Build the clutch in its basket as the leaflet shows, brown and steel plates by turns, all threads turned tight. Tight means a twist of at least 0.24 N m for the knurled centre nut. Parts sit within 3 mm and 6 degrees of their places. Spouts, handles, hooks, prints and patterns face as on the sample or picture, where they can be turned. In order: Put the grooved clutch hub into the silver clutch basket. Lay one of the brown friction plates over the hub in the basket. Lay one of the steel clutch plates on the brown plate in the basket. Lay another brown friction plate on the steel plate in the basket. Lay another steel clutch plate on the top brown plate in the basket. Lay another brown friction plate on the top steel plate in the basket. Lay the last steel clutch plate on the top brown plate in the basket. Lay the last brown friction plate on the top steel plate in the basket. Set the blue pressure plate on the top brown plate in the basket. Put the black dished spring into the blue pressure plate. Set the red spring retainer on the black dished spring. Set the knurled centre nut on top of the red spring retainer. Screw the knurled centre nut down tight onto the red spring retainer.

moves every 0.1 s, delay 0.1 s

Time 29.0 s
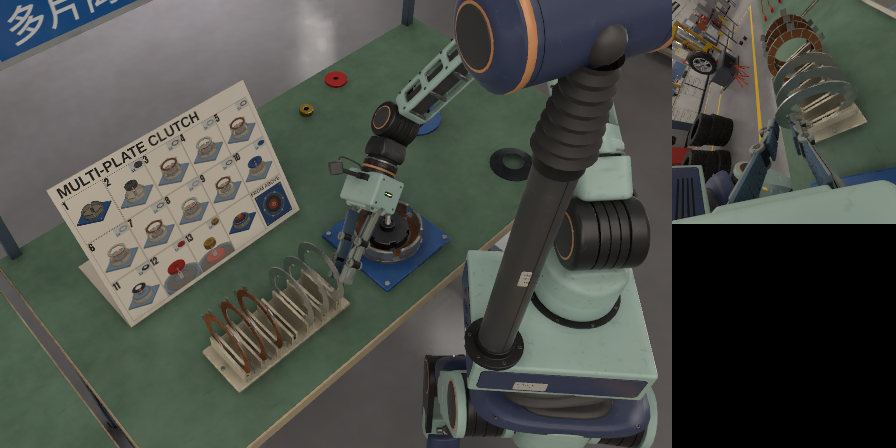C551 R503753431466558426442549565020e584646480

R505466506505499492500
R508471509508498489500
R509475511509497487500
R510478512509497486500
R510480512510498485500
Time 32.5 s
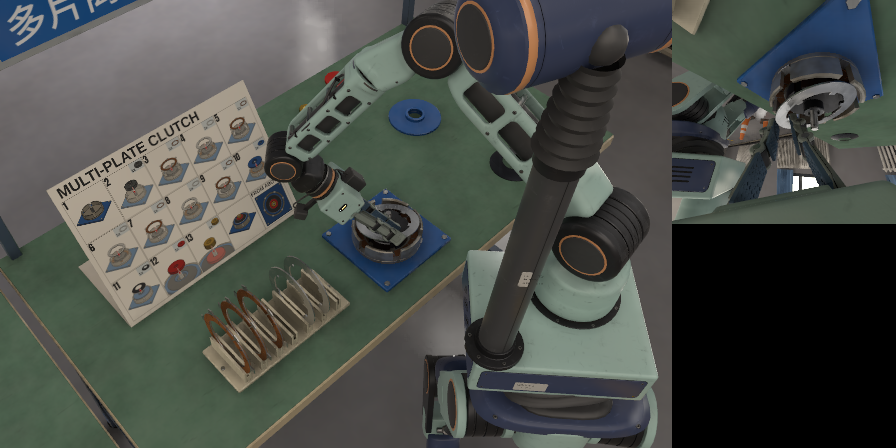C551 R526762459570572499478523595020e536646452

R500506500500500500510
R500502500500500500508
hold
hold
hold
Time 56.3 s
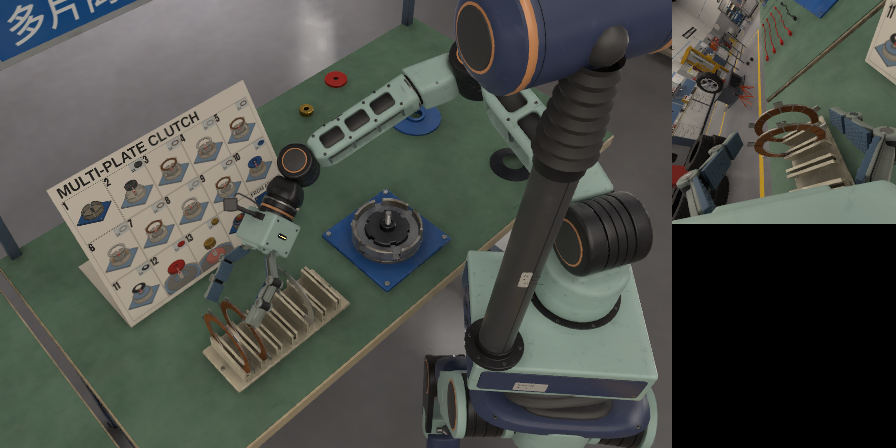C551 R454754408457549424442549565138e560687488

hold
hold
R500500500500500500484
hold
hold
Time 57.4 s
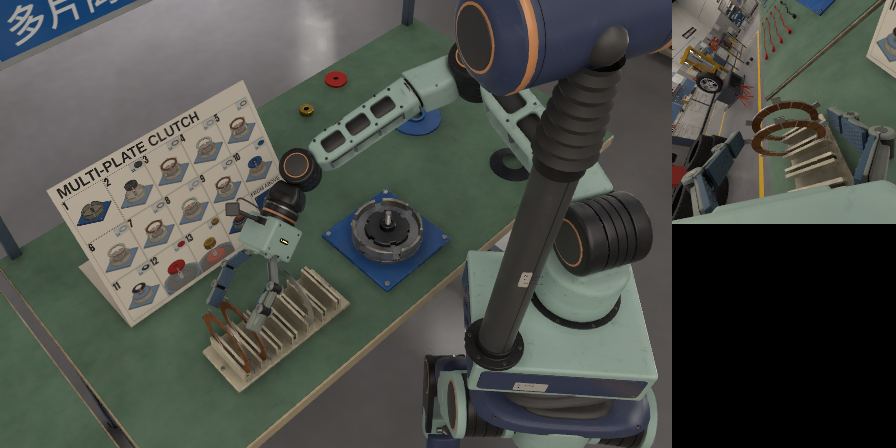C551 R454756408457549424442549565133e560687488

R500479499
R500466499
R500458500
R500456501
R501458501
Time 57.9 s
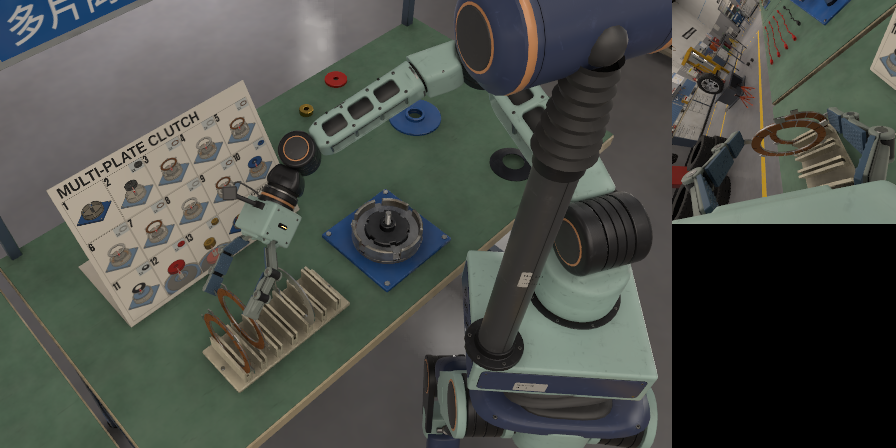C551 R454743408457550424442549565133e562678487

R505466505501500497500
R510474511503502493500
R516481518506503489500
R522485523508504485500
R524487526508504484500
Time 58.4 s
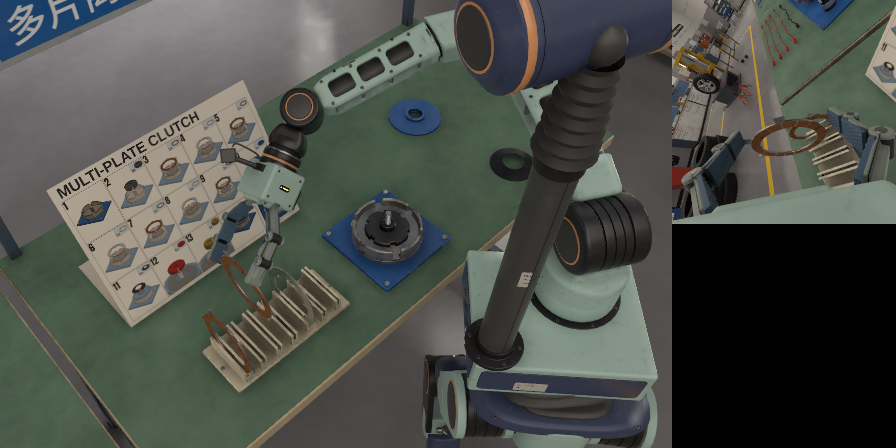C551 R458726412460557428449551569133e567659483

R524488527509504483500
R524490528509504483500
R525492527509504483500
R525496527509505483500
R525499527509504483500
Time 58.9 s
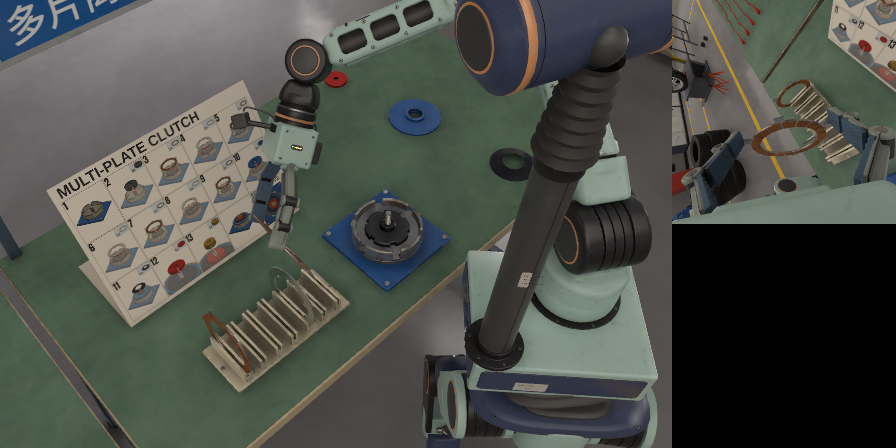C551 R472719427475577442472552581133e573639471

R524503528509504483500
R524506528509504483500
R525510528509504483500e492495492
R525514527509505483500e490499495
R525518528509505483500
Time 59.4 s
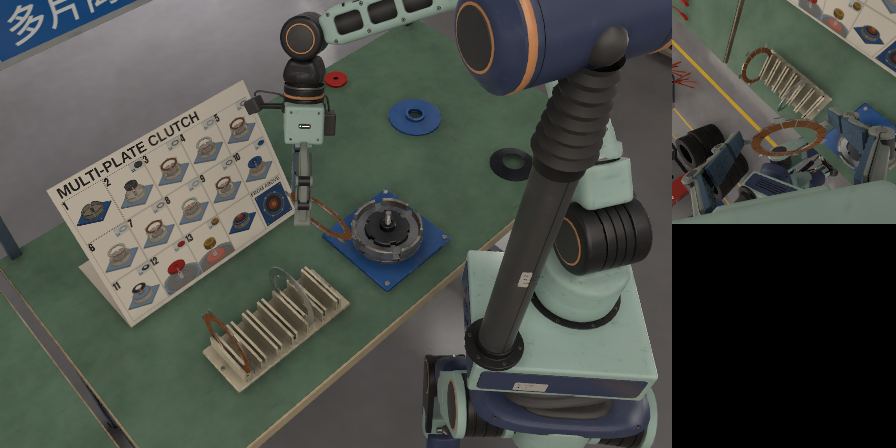C551 R486721441497590456494544590133e571631463

R525521528509504483500
R525525527509504483500
R525529527510504483500
R525532527510504484500
R525535527509504484500
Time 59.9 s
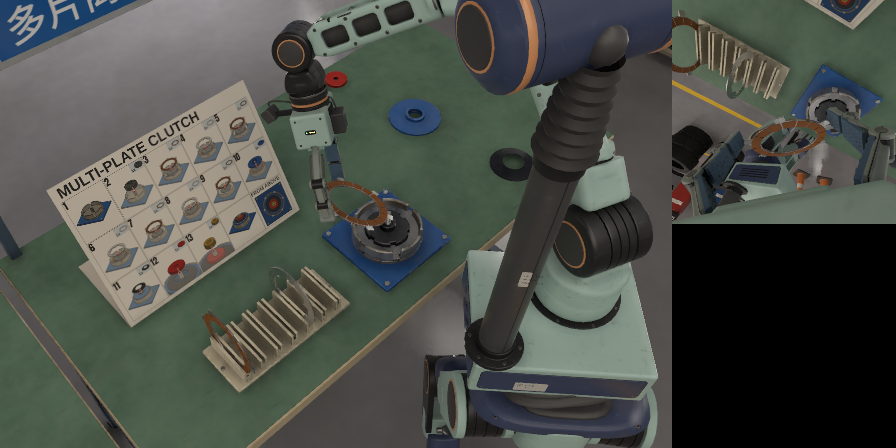C551 R499733456523593470514527595133e563634462

R525538527509505484500
R524540526509505484500
R522541523508504486500
R518540518507503488500
R511533512505501492500e486525508
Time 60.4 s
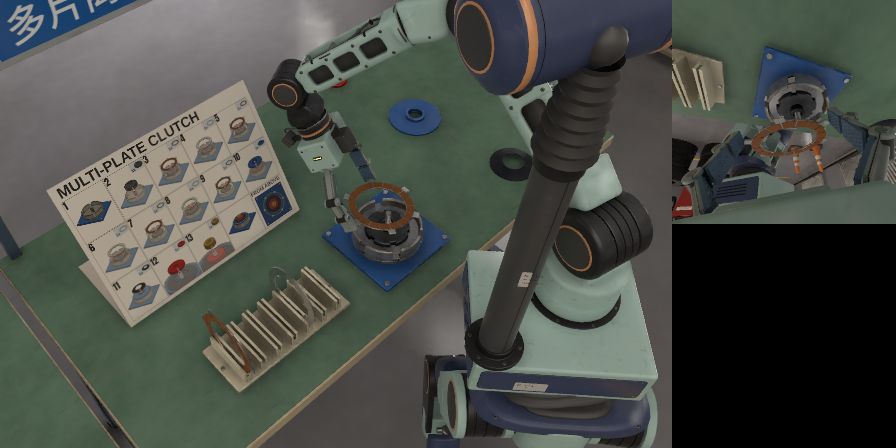C551 R513754470547586481528506596133e552646466

R505525506502500497500e492518507
R502515502501500499500
R501508501
R500503500
hold
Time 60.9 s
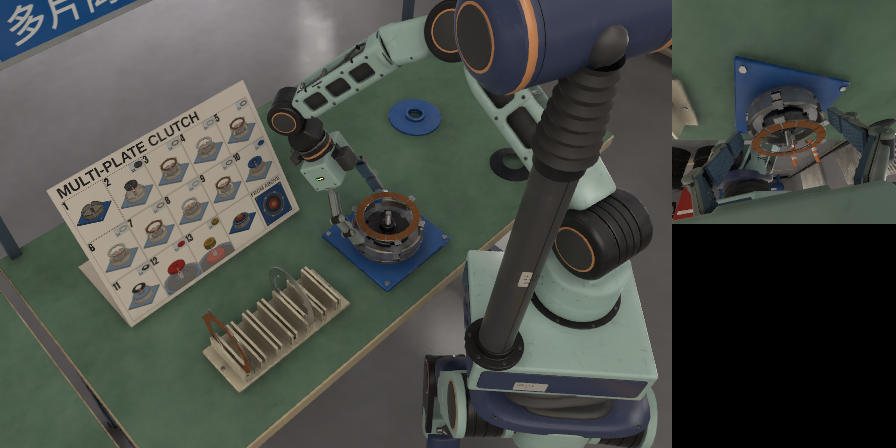C551 R516766473554583484529499596133e546655469

hold
R500508500501500501500
R500517500
R500519500
R500516500
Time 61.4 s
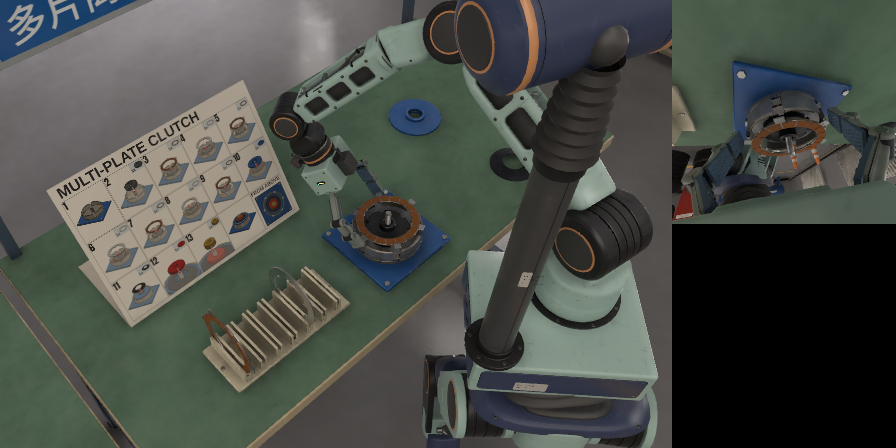C551 R516770473553583485529499596133e546656469

R500511500
R500507500501500501510
R500503500
hold
hold
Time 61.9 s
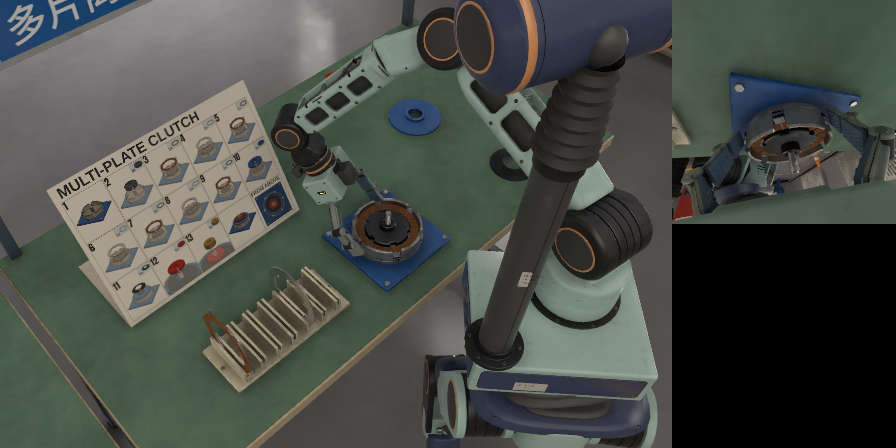C551 R516775473553584485529498596133e544659470

hold
hold
hold
hold
R497490501
R494480501499500500500
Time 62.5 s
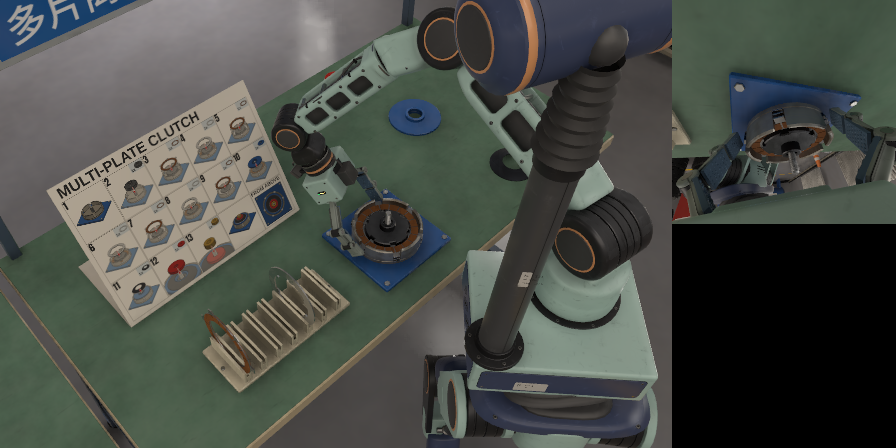C551 R516775473553584485529498596138e544659470

R491473498498499503500
R490472495496498506500
R491474489494497510500
R491478483492495513500
R491480481491494515500e529480504
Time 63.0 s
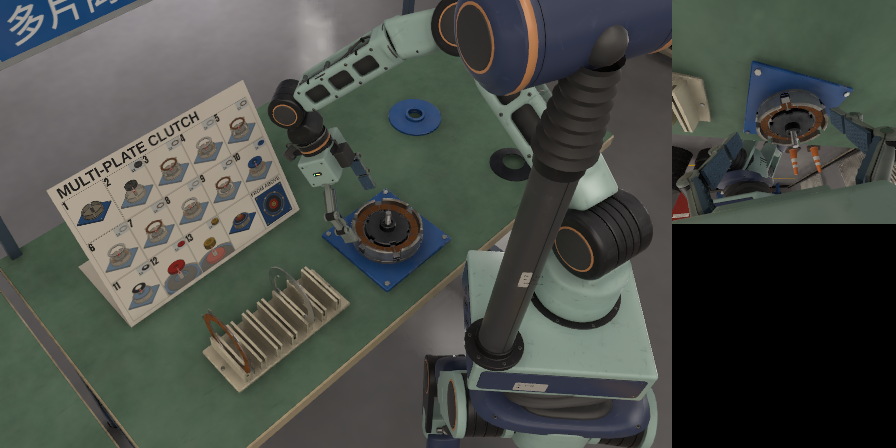C551 R512762471545587482526506596138e550650468

R491482480490494516460
R492484481490495516460
R491485480490495516460
R491487480490495516460
R491489480490494516460
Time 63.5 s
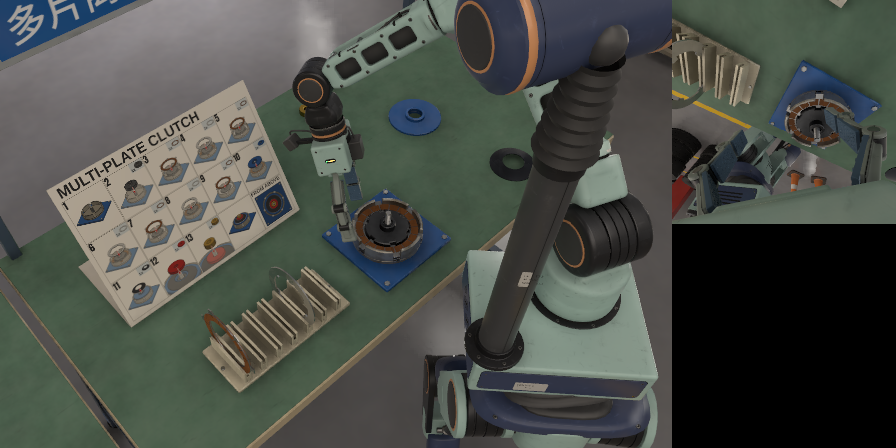C551 R507753461521593471510528596120e565641470

R492491480490494516460
R492492480490495516460
R492494480490495516460
R492496480490494516469
R492498480490494516500
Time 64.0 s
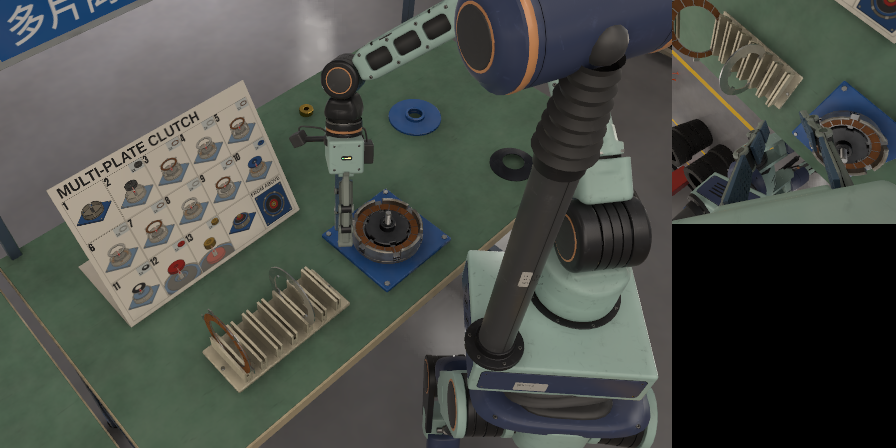C551 R502748450497590456489544589048e579640474

R492500481490494516500
R492502481490494516500
R491503480490495516500
R491504479490495516500
R492505479490494516500
